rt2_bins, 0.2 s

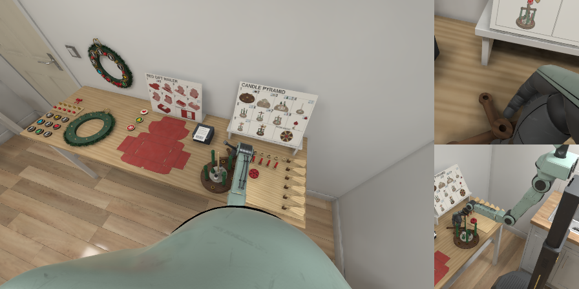R 683 109 38, -8 38 -92, 95 -26 -19, 23, tips 20 28 149, 20 86 150, 8 53 90, -13 48 80. Base. Camera 100 23 936, 57 18 -80, 30 -95 0

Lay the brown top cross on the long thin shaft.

0 128 128 126 128 128 128 220 128 130 128 128 124 128 128 128 128 128 128 128 128 128 128
